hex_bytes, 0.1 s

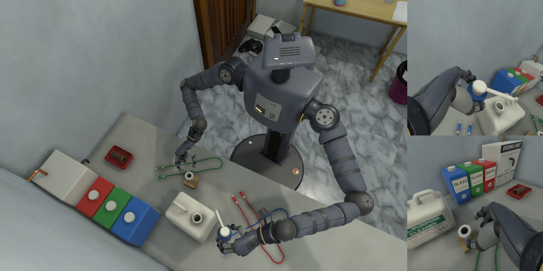R -225 1235 517, 11 75 -65, -99 0 -16, 35, tips 15 12 124, 15 81 125, 6 43 74, -10 40 66, -22 39 60. L -45 1060 169, -68 61 40, 61 17 78, 46, tips 16 -15 125, 23 -76 125, 6 -77 124, -10 -43 56, -22 -42 51. Base. Camera 2147, -10 87 48, 99 11 0

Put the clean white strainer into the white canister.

7FB801853800800800A07800800800800800800800800800800800800800800800800800800800800800ACA800800800800800800800800800800800800800800800800800800
